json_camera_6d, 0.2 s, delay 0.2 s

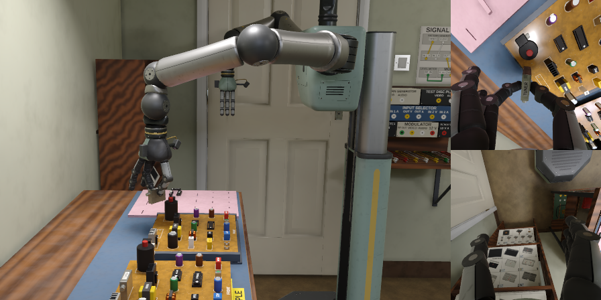R 8 -176 1998, -1 98 19, 0 19 -98, 126, tips 0 -75 145, 23 74 147, 0 74 147, -23 74 147. L -191 109 1249, -2 98 20, 77 14 -62, 8, tips 0 14 144, 23 -82 144, 0 -12 146, -23 -78 145. Base. Camera 1237, 1 -98 -19
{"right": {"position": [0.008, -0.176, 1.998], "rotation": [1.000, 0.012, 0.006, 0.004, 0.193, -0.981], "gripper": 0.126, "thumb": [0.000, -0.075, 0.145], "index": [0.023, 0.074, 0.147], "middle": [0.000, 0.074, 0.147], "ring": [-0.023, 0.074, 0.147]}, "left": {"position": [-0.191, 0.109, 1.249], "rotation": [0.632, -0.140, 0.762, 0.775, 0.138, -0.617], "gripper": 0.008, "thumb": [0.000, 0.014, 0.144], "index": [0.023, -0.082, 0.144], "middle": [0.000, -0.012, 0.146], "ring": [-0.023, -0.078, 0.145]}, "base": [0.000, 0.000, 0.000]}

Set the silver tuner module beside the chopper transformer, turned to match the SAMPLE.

{"right": {"position": [0.009, -0.175, 1.998], "rotation": [1.000, 0.011, 0.006, 0.004, 0.191, -0.982], "gripper": 0.126, "thumb": [0.000, -0.075, 0.145], "index": [0.023, 0.074, 0.147], "middle": [0.000, 0.074, 0.147], "ring": [-0.023, 0.074, 0.147]}, "left": {"position": [-0.177, 0.139, 1.194], "rotation": [0.091, -0.184, 0.979, 0.996, 0.039, -0.086], "gripper": 0.000, "thumb": [0.000, 0.000, 0.138], "index": [0.023, -0.081, 0.144], "middle": [0.000, 0.009, 0.136], "ring": [-0.023, -0.078, 0.145]}, "base": [0.000, 0.000, 0.000]}
